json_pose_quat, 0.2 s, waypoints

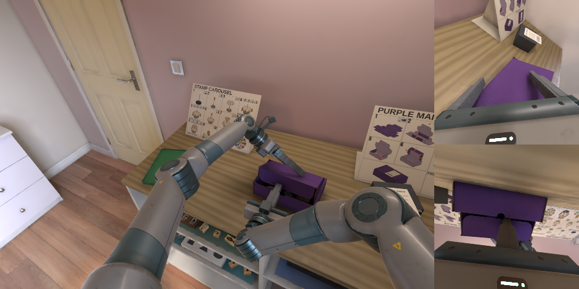R 699 170 87, 99 -6 -14, 6 100 0, 0. L 810 138 100, 8 -74 -66, -74 -49 46, 127. Base. Camera 128 67 755, 68 39 -62, 43 -90 -10
{"right": {"position": [0.699, 0.170, 0.087], "rotation": [0.656, 0.023, 0.754, -0.020], "gripper": 0.000}, "left": {"position": [0.810, 0.138, 0.100], "rotation": [0.358, 0.841, -0.354, 0.199], "gripper": 0.127}, "base": [0.000, 0.000, 0.000]}

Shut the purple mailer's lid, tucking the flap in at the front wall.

{"right": {"position": [0.700, 0.170, 0.087], "rotation": [0.656, 0.023, 0.754, -0.019]}, "left": {"position": [0.806, 0.141, 0.103], "rotation": [0.372, 0.826, -0.376, 0.193]}}
